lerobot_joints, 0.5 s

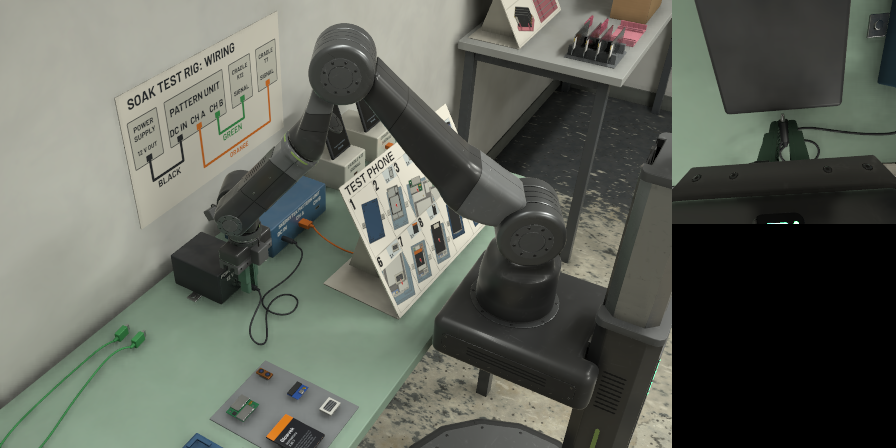R joints -27 55 83 0 41 27, 560 179 44, 0 0 -100, -1 -100 0, 11. Torso joints 505. Base. Camera -215 1075 1074, 43 -68 -60, -85 -53 -1
{"j1.pos": -26.7, "j2.pos": 55.2, "j3.pos": 83.3, "j4.pos": 0.2, "j5.pos": 41.5, "j6.pos": 27.0, "grip.pos": 10, "t1.pos": 504.7, "forward.pos": 0.0, "left.pos": 0.0, "turn_left.pos": 0.0}

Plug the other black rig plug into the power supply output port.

{"j1.pos": -25.7, "j2.pos": 56.8, "j3.pos": 80.2, "j4.pos": 0.1, "j5.pos": 43.0, "j6.pos": 26.5, "grip.pos": 0, "t1.pos": 504.7, "forward.pos": -0.1, "left.pos": 0.0, "turn_left.pos": 0.0}
